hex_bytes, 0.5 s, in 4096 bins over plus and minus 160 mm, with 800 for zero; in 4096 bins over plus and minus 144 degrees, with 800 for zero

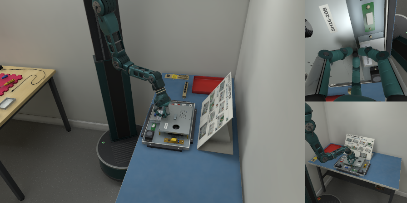R 16 973 1113, -1 100 0, -58 0 82, 15, tips 0 -18 151, 12 7 152, -14 8 151. Base. Camera 1043, -3 62 79, 100 5 0

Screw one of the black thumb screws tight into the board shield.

7FF8008018017FE922FFF8008897CC76F7AA7AA8837AB7B4800800800
